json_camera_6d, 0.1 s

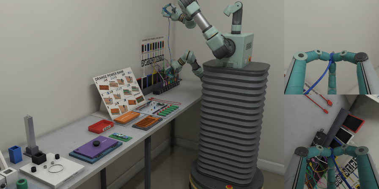R 198 -157 2188, -63 57 53, -59 -79 16, 8, tips 0 -10 131, 11 5 132, -12 6 132. L 160 -634 2045, -78 -50 37, 27 -81 -52, 10, tips 0 10 133, 13 -6 132, -14 -6 132. Base. Camera 679, 0 -96 -29
{"right": {"position": [0.198, -0.157, 2.188], "rotation": [-0.508, 0.212, -0.835, -0.592, -0.790, 0.159], "gripper": 0.008, "thumb": [0.000, -0.010, 0.131], "index": [0.011, 0.005, 0.132], "middle": [-0.012, 0.006, 0.132]}, "left": {"position": [0.160, -0.634, 2.045], "rotation": [-0.562, 0.302, -0.770, 0.273, -0.811, -0.518], "gripper": 0.010, "thumb": [0.000, 0.010, 0.133], "index": [0.013, -0.006, 0.132], "middle": [-0.014, -0.006, 0.132]}, "base": [0.000, 0.000, 0.000]}

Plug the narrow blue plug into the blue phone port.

{"right": {"position": [0.201, -0.168, 2.198], "rotation": [-0.509, 0.217, -0.833, -0.598, -0.785, 0.161], "gripper": 0.000, "thumb": [0.000, 0.004, 0.120], "index": [-0.012, -0.005, 0.111], "middle": [0.011, -0.005, 0.112]}, "left": {"position": [0.143, -0.582, 2.038], "rotation": [-0.563, 0.549, -0.618, -0.030, -0.761, -0.648], "gripper": 0.008, "thumb": [0.000, 0.007, 0.131], "index": [-0.015, 0.002, 0.102], "middle": [0.013, 0.001, 0.107]}, "base": [0.000, 0.000, 0.000]}
